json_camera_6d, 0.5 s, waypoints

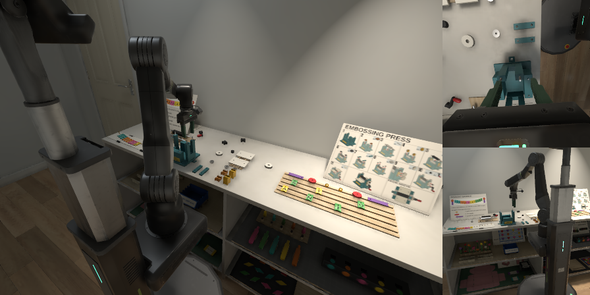R -179 -77 1091, -2 87 49, -52 41 -75, 57. Base. Camera 654, 1 -87 -49
{"arm": {"position": [-0.179, -0.077, 1.091], "rotation": [0.854, 0.272, -0.443, -0.519, 0.411, -0.749], "gripper": 0.057}, "base": [0.000, 0.000, 0.000]}

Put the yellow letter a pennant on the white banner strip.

{"arm": {"position": [-0.006, -0.005, 1.027], "rotation": [0.850, 0.266, -0.454, -0.527, 0.409, -0.745], "gripper": 0.057}, "base": [0.000, 0.000, 0.000]}
